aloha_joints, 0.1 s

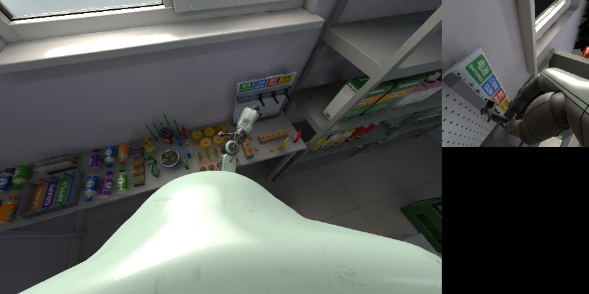R joints 16 -3 112 -70 -29 58, 616 -266 1084, 58 -65 -50, 42 -28 86, 0, tips 20 48 148, 31 65 150, 9 66 150, -14 52 67. Torso joints 716. Base. Camera 96 -9 1679, 50 -7 -87, -14 -99 0
[0.279, -0.054, 1.949, -1.228, -0.511, 1.005, 0.00, 0.020, 0.048, 0.148, 0.031, 0.065, 0.150, 0.009, 0.066, 0.150, -0.014, 0.052, 0.067, 0.716, 0.000, 0.000, 0.000]

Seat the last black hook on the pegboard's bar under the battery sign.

[0.238, -0.022, 1.876, -1.511, -0.555, 1.233, 0.00, 0.024, 0.074, 0.137, 0.028, 0.052, 0.144, 0.007, 0.055, 0.144, -0.014, 0.052, 0.067, 0.716, 0.000, 0.000, 0.000]
